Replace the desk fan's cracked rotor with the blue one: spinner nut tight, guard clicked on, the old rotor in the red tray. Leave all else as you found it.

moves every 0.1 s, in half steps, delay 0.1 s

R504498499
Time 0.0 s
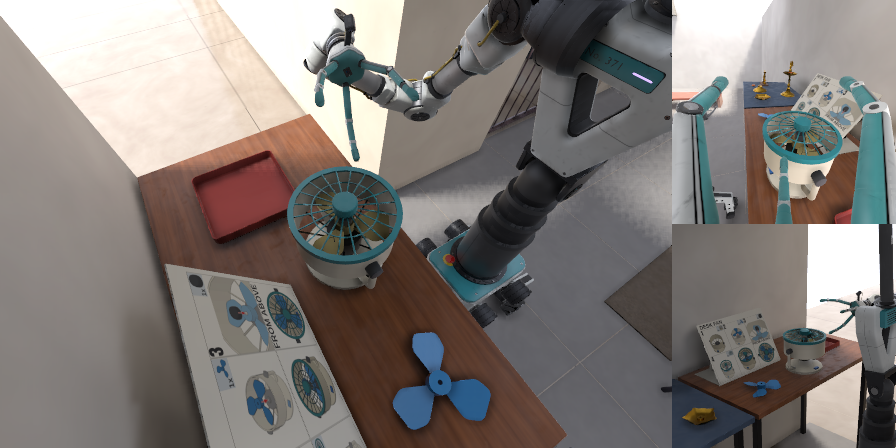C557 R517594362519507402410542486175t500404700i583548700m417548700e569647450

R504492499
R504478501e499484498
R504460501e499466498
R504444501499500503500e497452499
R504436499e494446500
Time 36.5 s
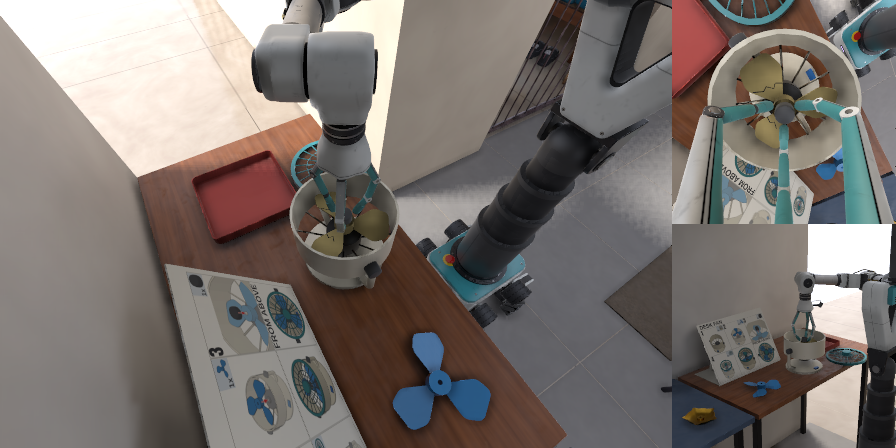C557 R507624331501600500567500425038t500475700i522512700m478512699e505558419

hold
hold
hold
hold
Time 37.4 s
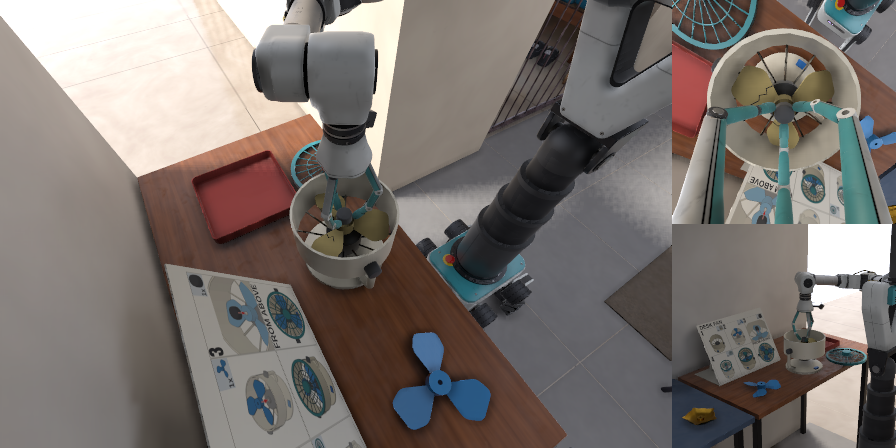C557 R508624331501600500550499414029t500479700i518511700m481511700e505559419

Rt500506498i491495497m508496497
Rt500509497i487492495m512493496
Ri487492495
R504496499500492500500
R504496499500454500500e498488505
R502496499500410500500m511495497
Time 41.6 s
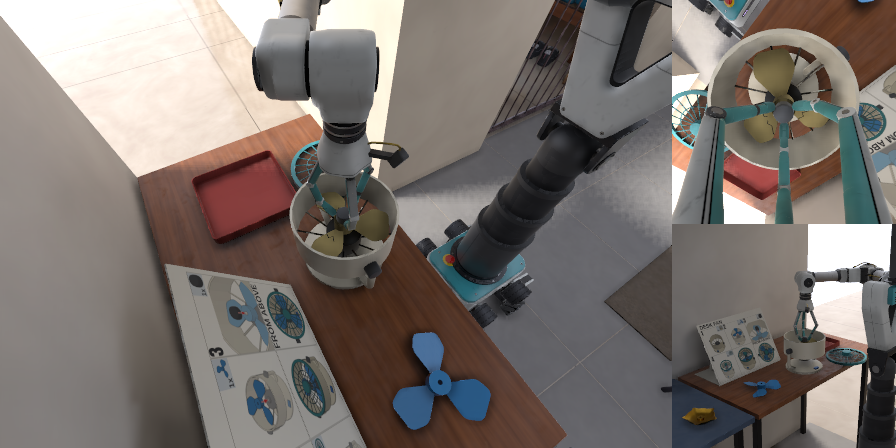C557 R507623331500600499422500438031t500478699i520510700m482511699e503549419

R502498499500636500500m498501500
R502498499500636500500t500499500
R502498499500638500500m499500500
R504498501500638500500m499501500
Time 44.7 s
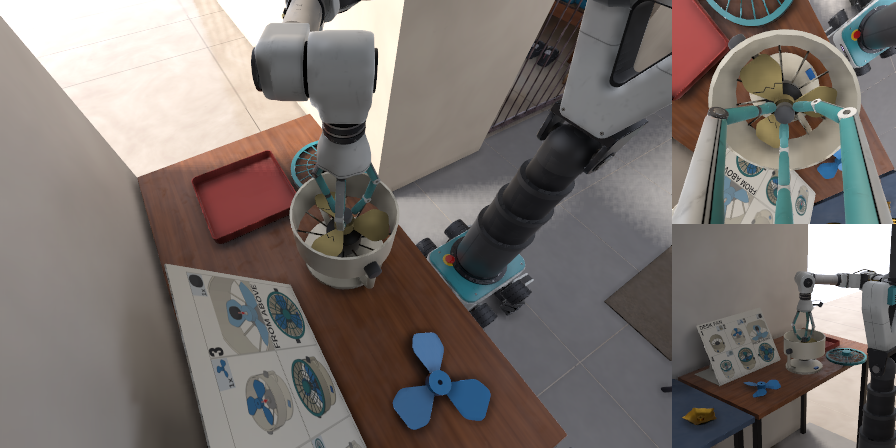C557 R507623331500600500579499439029t500480700i519511700m482511699e505558419

Rt500511496i487492495m513492495
R504496499500494500500t500514495i483490494m517490494
R504496499500454500500e498488501
R504494499500410500500m516491494
R504494499500378500500t500510497i488491495m514494495
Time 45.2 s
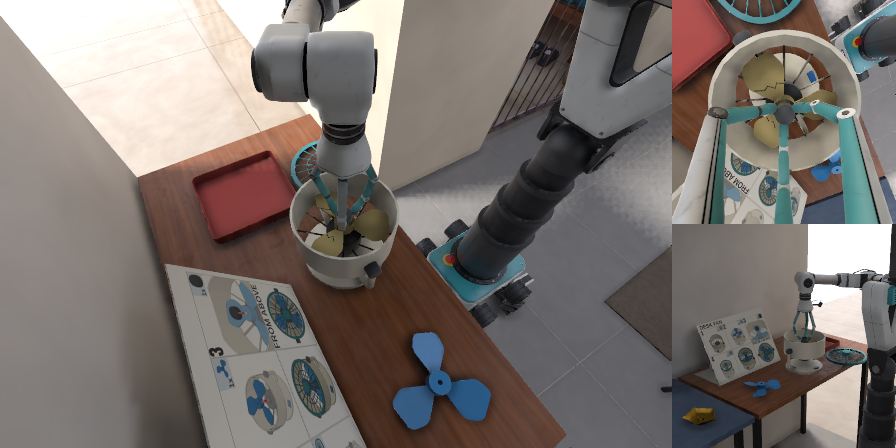C557 R507623331501600500587500451026t500482699i517511699m483509699e504557419

R504494499500366500500t500508498i491492497m511495497
R504494499500364500500
R504496499500364500500m512495496
R504496501500364500500
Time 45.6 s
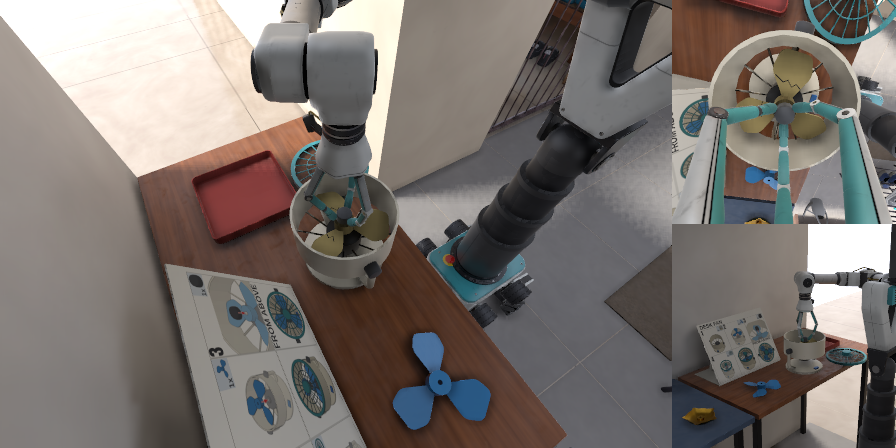C557 R507623331500600500596499529026t500481699i517511699m482509699e504555419

R504496501500362500500
R503496501500362500500
R503496501500362500500t500510497i489491495m514495495
R503496501500362500500t500512497i487490495m516494495e498486507
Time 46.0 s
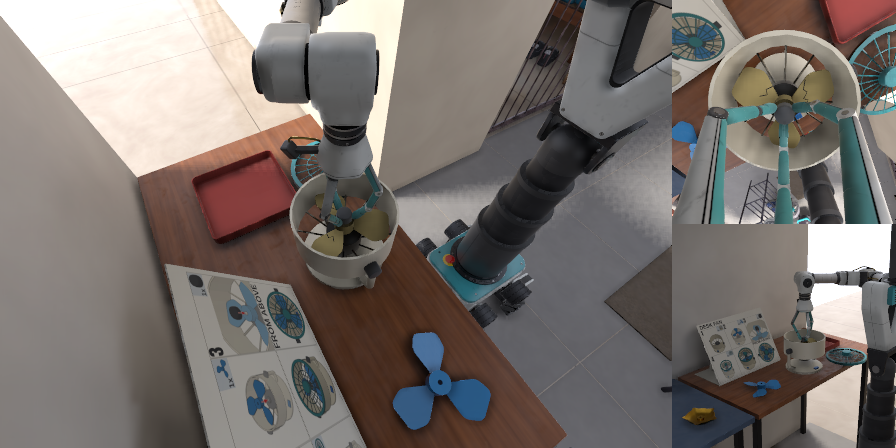C557 R508623330500600501543499590026t500481699i517510699m483509699e504554419

R503496501500362500500t500513496i486489494m517493494
R501494502500364500500m517492494
R501494502500364500500i486490494
R501494502500364500500
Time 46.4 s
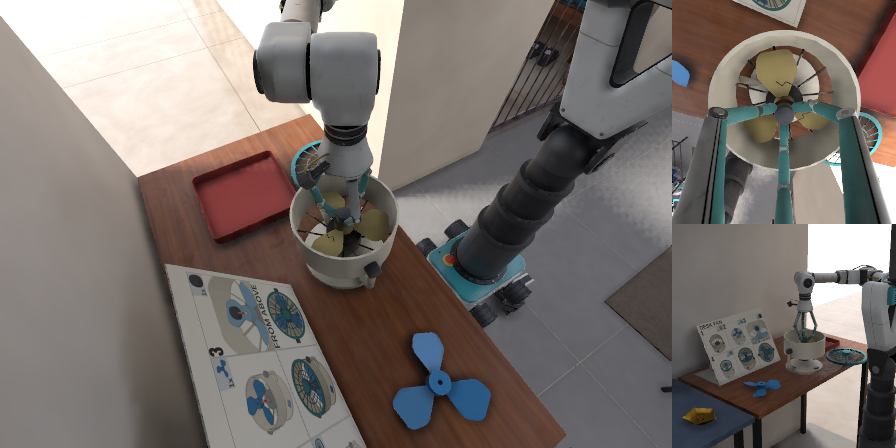C557 R508623331500600500452500588026t500481699i517509699m483510699e503552419

R501494502500362500500
R500494500500362500500
R500494500498364501500
R500494500498364501500
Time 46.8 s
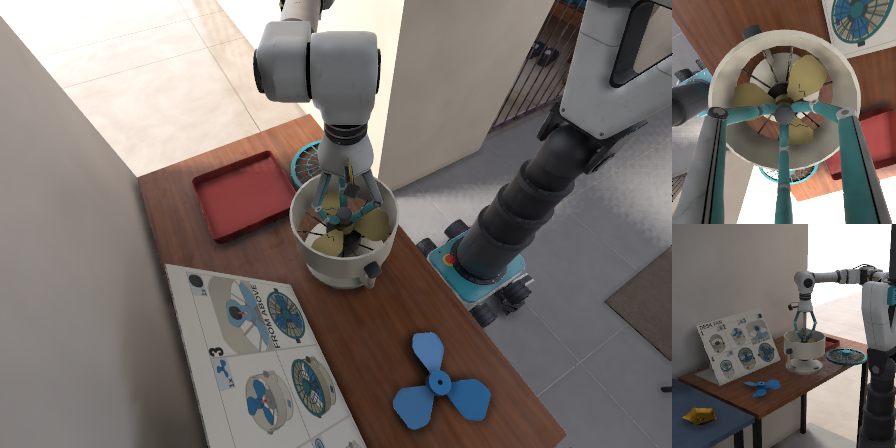C557 R508623331500600500403500523026t500481699i517509699m483510699e503551419

R500494500498364501500e499488504
R500494500501362502500
R499494498501362502500
R499494498500362500500i485492494m516492494
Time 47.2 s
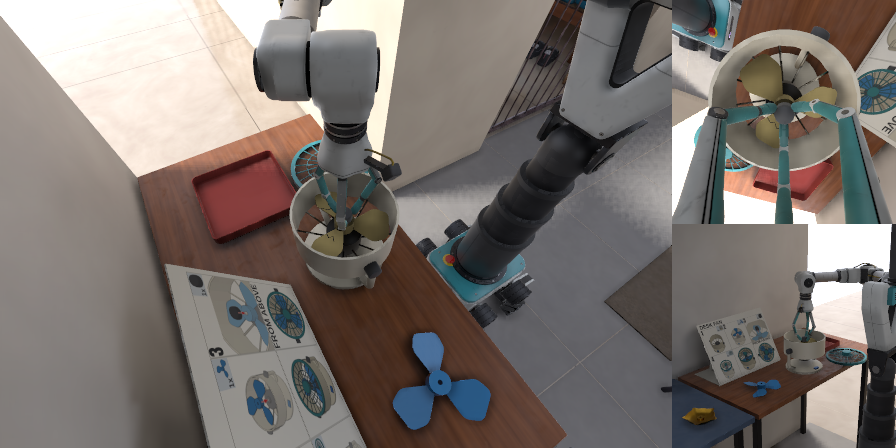C557 R508623331500600500418500443026t500481699i518509699m483510699e503549420

R499494498500372500500
R501494497500410500500
hold
hold
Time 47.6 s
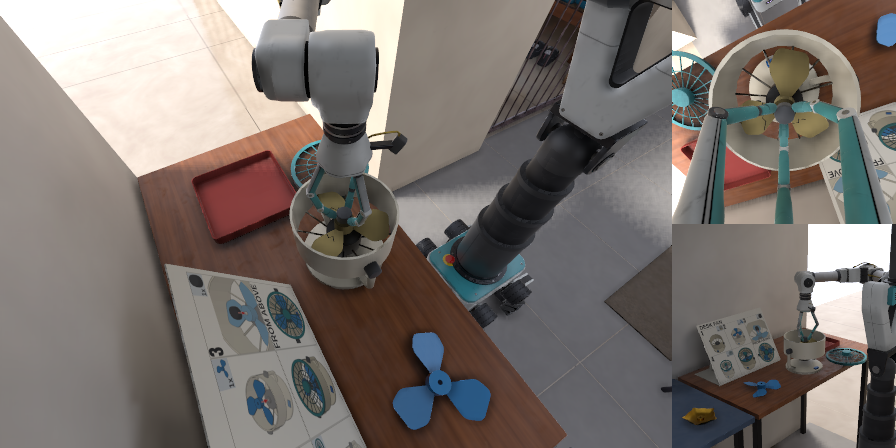C557 R508623331501600500462500407026t500481699i517510699m483509699e503549419

R501494497498496501500
hold
hold
hold
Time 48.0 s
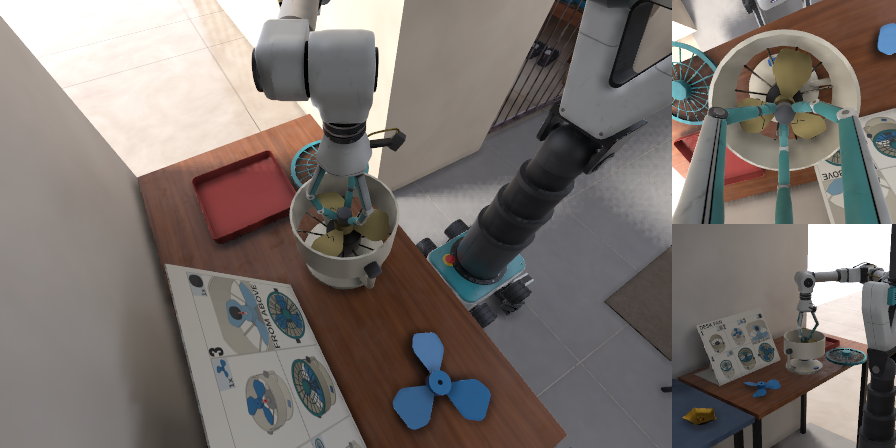C557 R508623331501600500466500406026t500481699i517510699m483509699e503549420

R501494497500506500500t500509497i488493496m512494496
R501494497500516500500t500503499i496498499m504498499
R501494497501554502500t500499500i501500500m499500500
R502496499501596502500t500499500i501501500m499501500
R504496499501624502500t500499500i500502500m498501500e501500502
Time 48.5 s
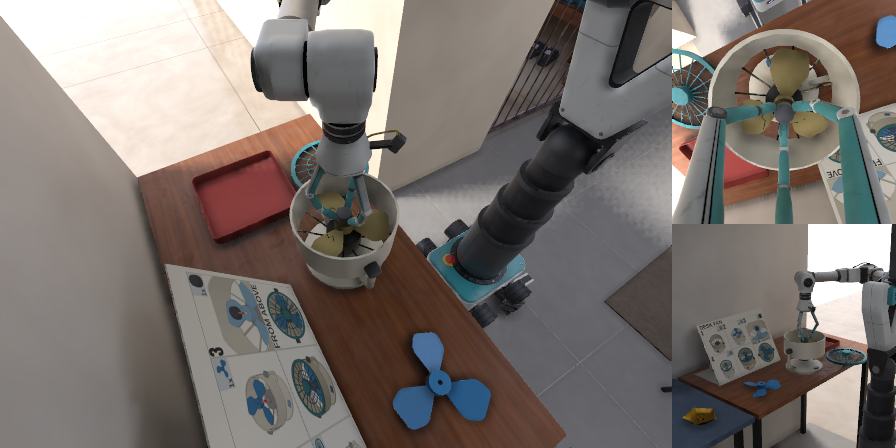C557 R507623331500600500449500414029t500479699i520509699m483510699e503549419

R504498499500634500500t500499500i501502500m498501500
R504498499500636500500t500498500m497501500
R504498499500638500500m498501500
R502498499500638500500
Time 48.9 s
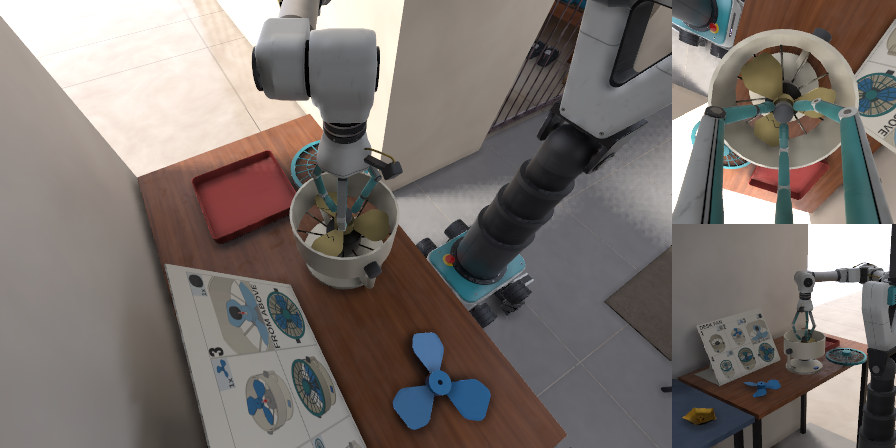C557 R508623331500600500403500478034t500477699i521511699m480511699e503550419

R502498499500638500500t500499500i500501500m499501500
R503498501501636502500t500499500i501501500
R503498501501636502500t500499500
R504498499501636502500e501504502
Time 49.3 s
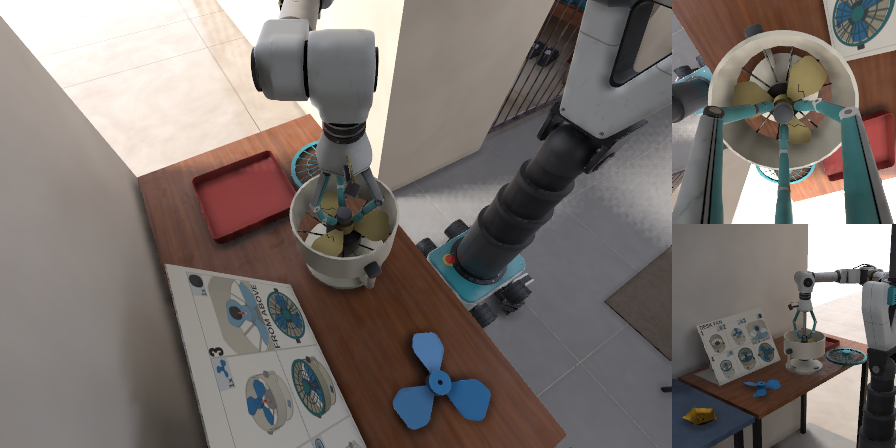C557 R507623331500600500418500558037t500475699i522512699m479512699e504551419

R504498499500638500500
R504498499500638500500
R504498499500638500500
R502498499501636502500
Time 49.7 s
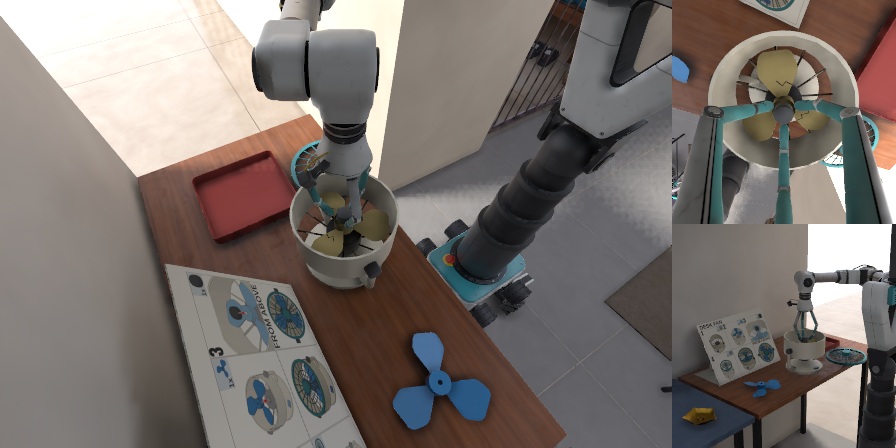C557 R508623331500600500478500598037t500475699i522513699m479512699e504552419

R502496499501636502500
R502498499500636500500
R504498499500638500500e501506504
R502498499500638500500
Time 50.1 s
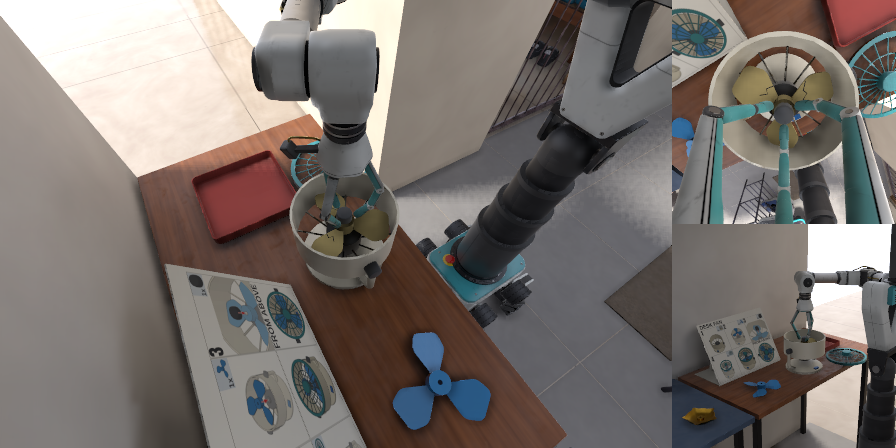C557 R508623331500600500557500582037t500475699i522513699m479512699e504554419

R504496499500638500500
R502498499500636500500
R503498501500636500500
R502498499502636499500
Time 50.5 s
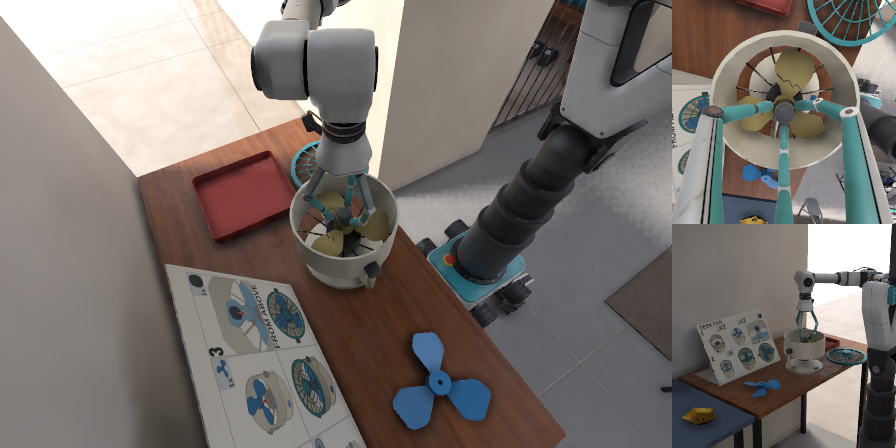C557 R508623331500600500599500512037t500475699i522513699m479512699e504555419

R504496499502630499500
R504498499502592499500
hold
hold
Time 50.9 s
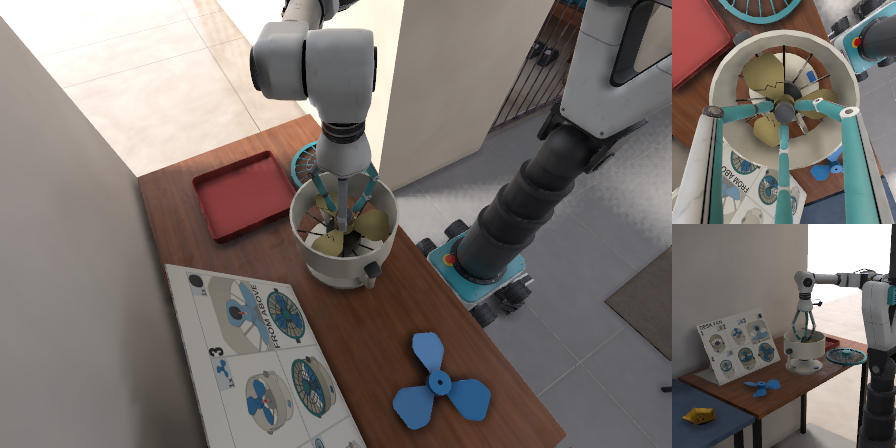C557 R508623331501600500580499441037t500475699i522513699m479512699e504557419

hold
hold
Rt500502500i498499500m502499500
Rt500505500i496498500m504498500
Ri496498500m504498500
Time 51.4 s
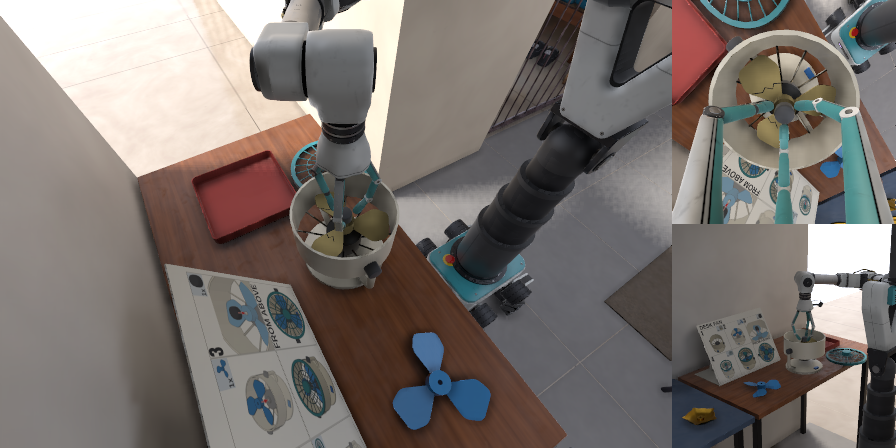C557 R508623331501600500577499436035t500476699i521512699m480512699e504558419

Rt500505500i496498500m504498500
Rt500502499i497498499m503498499
Rt500507498i490494497m509495497
Rt500512496i484491494m515491494
Rt500513496i483490494m517490494
R502496499501494502500
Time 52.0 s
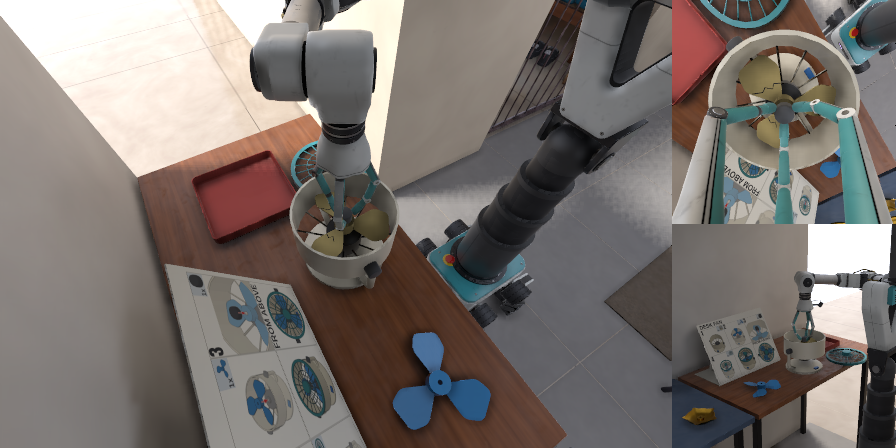C557 R508623331501600500577499436027t500481699i518510699m483510699e504558419

R502496499499454503500i484490494
R502494499498410501500e498486505
R502494499500378500500i484489494m516492494
R502494499500366500500
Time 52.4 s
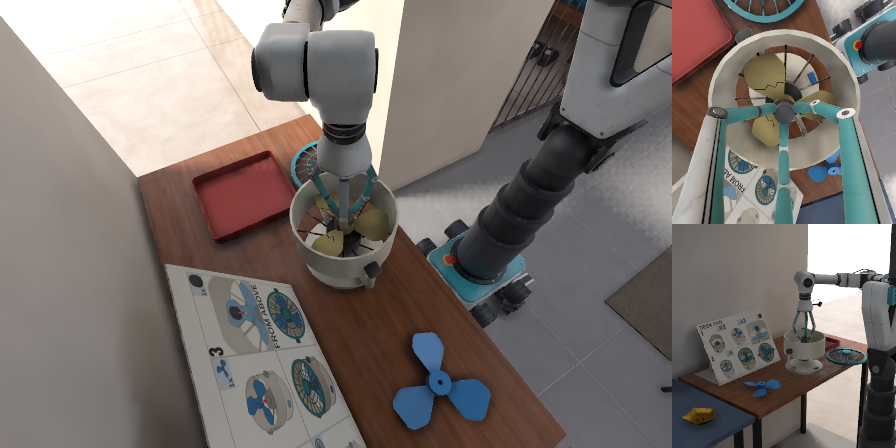C557 R508623331501600500590499456026t500481699i517511699m483509699e504557419

R504494499500364500500
R503496501498362501500
R503496501498362501500
R503494501499362503500i485488494m517492494
